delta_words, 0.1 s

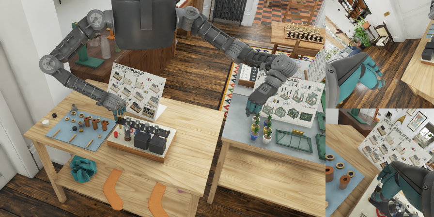R -238 981 1114, -1 100 0, 22 0 98, 42, tips 19 17 125, 23 75 126, 6 74 126, -10 41 66. L 386 647 773, -5 100 -3, 77 5 64, 4, tips 15 -33 124, 16 -61 125, 7 -43 74, -10 -40 66. Base. Camera 1936, 2 63 77, 100 -3 0

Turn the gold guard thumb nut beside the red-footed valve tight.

R away 8 tipaway 0 close 15t496507499m500501500r500500500 L right 0 open 1t500500500i499501500m500500500r500500500 B500500500
